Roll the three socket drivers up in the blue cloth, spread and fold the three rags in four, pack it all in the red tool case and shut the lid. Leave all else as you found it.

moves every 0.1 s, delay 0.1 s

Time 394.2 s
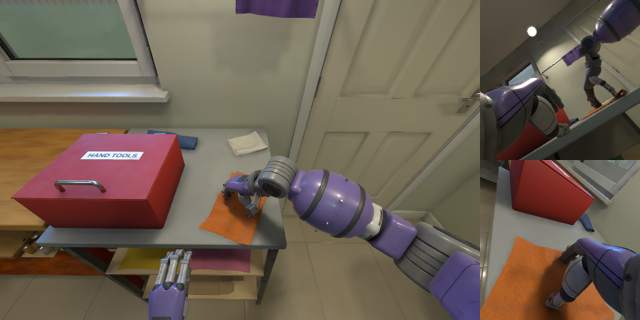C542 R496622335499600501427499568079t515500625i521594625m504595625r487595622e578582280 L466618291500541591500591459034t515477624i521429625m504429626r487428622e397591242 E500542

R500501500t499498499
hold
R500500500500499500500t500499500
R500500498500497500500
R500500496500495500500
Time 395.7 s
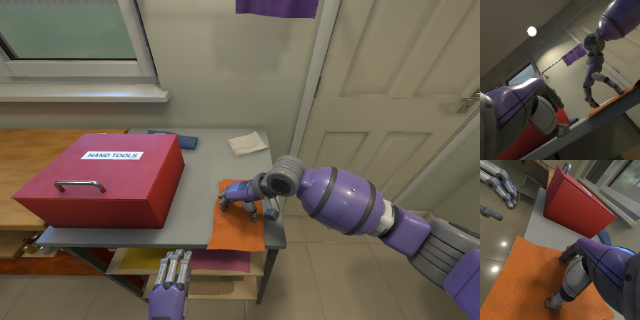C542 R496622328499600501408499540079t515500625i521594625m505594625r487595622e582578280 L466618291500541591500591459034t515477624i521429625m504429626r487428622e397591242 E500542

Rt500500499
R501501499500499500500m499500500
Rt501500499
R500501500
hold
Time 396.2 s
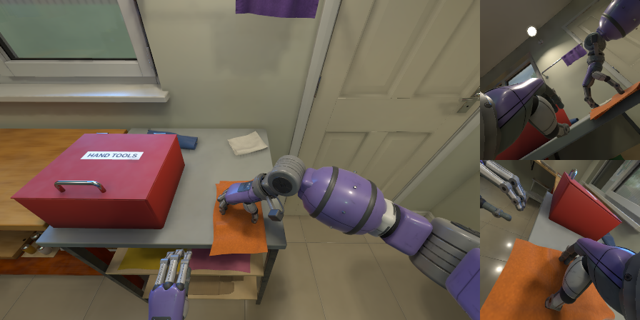C542 R496622326499600501406499534080t515500624i521594625m504594625r487595622e583578280 L466618291500541591500591459034t515477624i521429625m504429626r487428622e397591242 E500542

R500501498
R500500496t500502501i500498500m500498501r500498500e503498500
R501494496500502500500m500497501e505496500
R502487497500503501500t500505501i500497500
R503480498500504502500m500500499r500494500
R504479498501506502500t500510500i500495500m500499499
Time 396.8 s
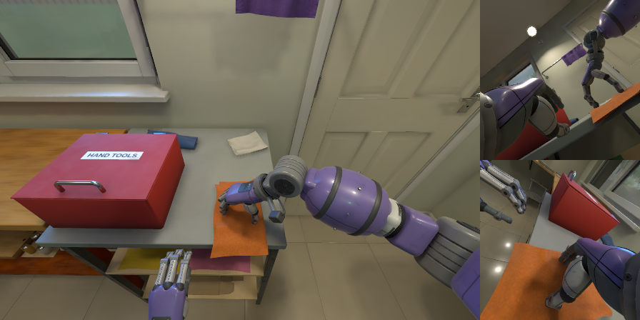C542 R497620325498600501407498536075t515502624i521592625m504592626r487593622e584577280 L466618291500541591500591459034t515477624i521429625m504429626r487428622e397591242 E500542

R505482498501507502500t500503500m500496500r500497500
R505487496501508504500t500502500i500498500m500498500r500496500
R506491495501509505500t500508500i500494500m500495500
R507492494502510506500t500503500i500495500m500496500r500496500 L501500501
R508492493503511508500t500503500i500495500m500495500r500496500
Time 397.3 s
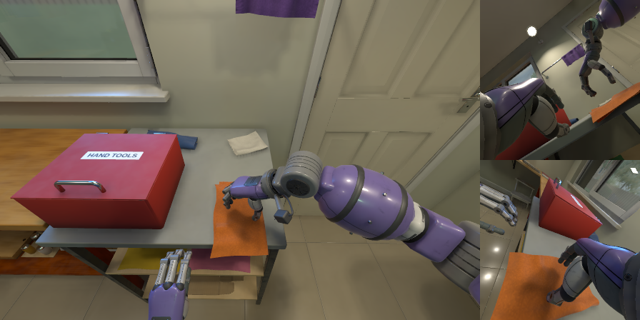C542 R499611323493600503413492548064t515509625i521587625m504589625r487586622e589576277 L466618291500541591500591459034t515477624i521429625m504429626r487428622e397591242 E500542

R508493492504513509500t500502500i500495500m500495500r500495500 L502501500500501499500
R509494492504513509500m500495500 L502501500
R509494491505513510500t500503500i500495500m500495500r500495500 L502501500
R509495490506513510500t500503500m500495500 L502501501
R509496489507513510500t500504500i500497500m500499500r500496500 L502501500500501500500
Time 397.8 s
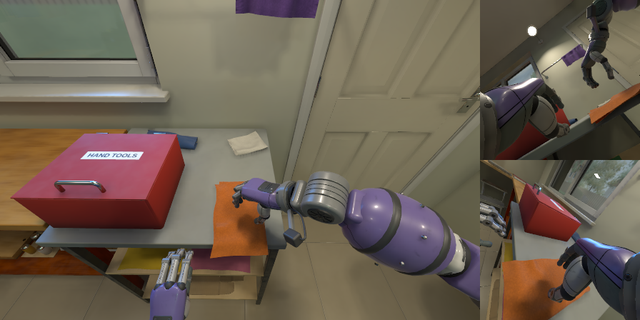C542 R503607320479597513428475565051t515514625i521579625m504581625r487580622e597579265 L467618291501541591500591459034t515477624i521429625m504429626r487428622e398591242 E500542

R508497489507513510500t500501500i500498500m500498500 L502501500
R508498488508513509500t500501500r500497500 L502501501
R507499488508512508500t500507498i500495499m500496499 L502501501501501499500
R506500488508511508500t500503500i500498500m500496500 L502501501
R505501488509510508500t500504500i500498500m500499500 L503501500500501500500
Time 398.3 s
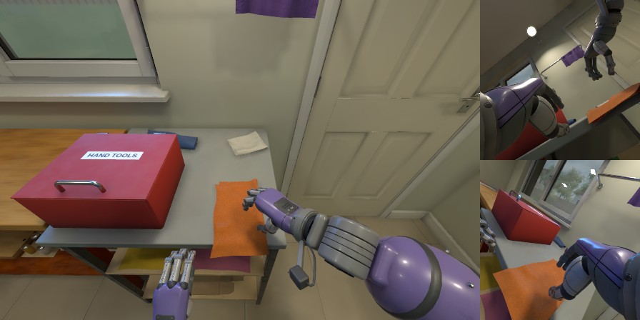C542 R507605314468589532450455575043t515518624i521575625m504577625r487575622e600587246 L468619292503540591500592460034t515477624i521429625m504429626r487428622e398592243 E500542

R505502486509510507500t499500500m500499500r500498500e492515456 L503501500500501500500
R505504484510510507500t500502500i500499500e488515450 L504502501500502499500
R504504482510510507500t500506499i500496500m500497500 L504502501500502499500
R505506481511509506500t500499500i500499500m500500501 L505502501500502499500
R505507480511509505500t500504500i500497500m500498500r500499500 L505502501500502499500
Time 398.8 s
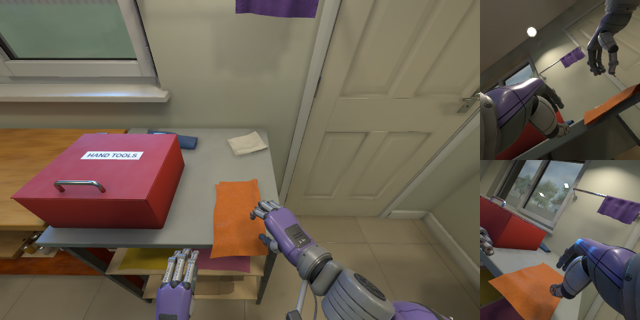C542 R509606307464578552471438573035t515523624i521572625m504574625r487573622e595594222 L470620292506540592500592460034t515477624i521429625m504429626r487428622e399592243 E500542

R504508480511509505500t500498501i500501500m500498500 L506503501500502499500
R503508482510508504500 L506503501501502499500
R502508488506505502500e467497460
Re499497494 L501500500500501500500
Re521498515
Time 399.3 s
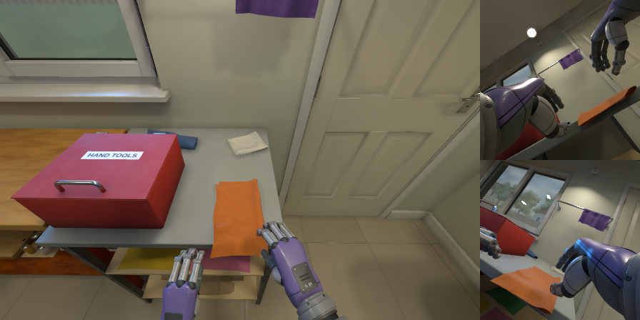C542 R511609299466565568486425564034t515523625i521571625m504572625r487572622e575596190 L473621293509539592500592461034t515477624i521429625m504429626r487428622e400593244 E500542

Re527497523
R501500499502501500500e518497514 L501501501
R502505494506504501500e494498490 L503502501500501499500
R501510489508506502500e486498481 L505503501500502499500
R500511489509506503500e496499494 L506503501501503499500
